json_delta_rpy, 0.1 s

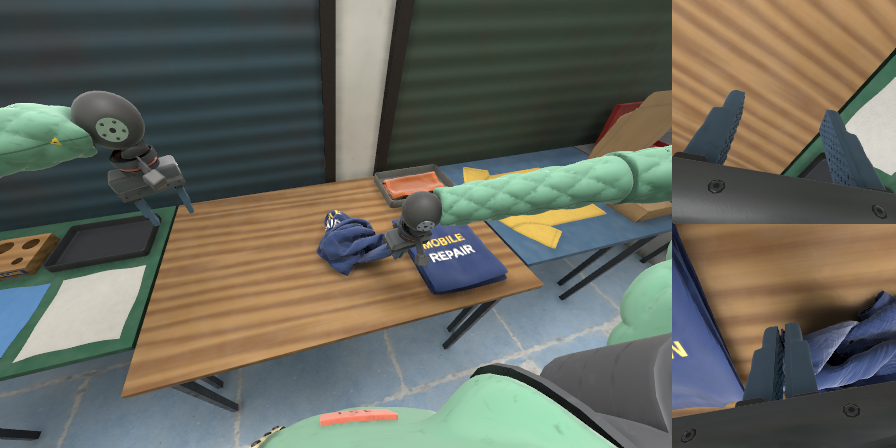R 503 -300 942, 17 0 -99, -9 100 -2, 4. L 614 242 1132, 0 0 -100, -35 94 0, 61. Base. Head -14 46. Camera 139 -21 1508, 67 -17 -72, -25 -97 0

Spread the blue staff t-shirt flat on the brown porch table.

{"right": {"position": {"x": 2.8, "y": 4.2, "z": 6.7}, "rotation": {"roll": 0.2, "pitch": -0.2, "yaw": 0.0}, "grip": 0.00}, "left": {"position": {"x": -0.5, "y": 2.0, "z": -0.3}}}
